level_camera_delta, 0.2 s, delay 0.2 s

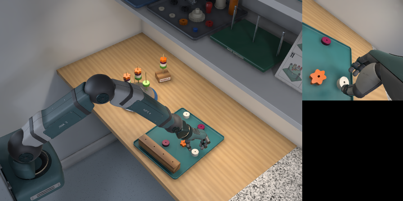R 185 1265 1013, 2 100 0, 96 -2 28, 36, tips 15 21 124, 21 73 126, 4 72 125. Camera 1316, 0 70 72, 100 1 0

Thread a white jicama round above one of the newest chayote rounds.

R499525500500500500500t500500500i500500500m500499500
